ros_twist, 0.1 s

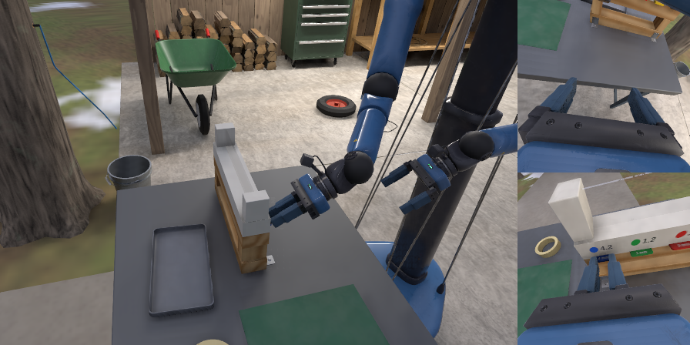R 696 52 995, 84 -23 -50, -26 -96 0, 20. L 364 130 988, 71 -31 -63, -34 -94 7, 94. Base. Camera 1083 564 1578, -45 -68 -58, -85 52 4

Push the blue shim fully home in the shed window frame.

right_twist: {linear: {x: 0.000, y: 0.000, z: 0.000}, angular: {x: 0.00, y: 0.00, z: 0.00}}
right_gripper: {position: 0.020}
left_twist: {linear: {x: 0.000, y: 0.000, z: 0.000}, angular: {x: 0.00, y: 0.00, z: 0.00}}
left_gripper: {position: 0.094}
cmd_vel: {linear: {x: 0.000, y: 0.000}, angular: {z: 0.00}}
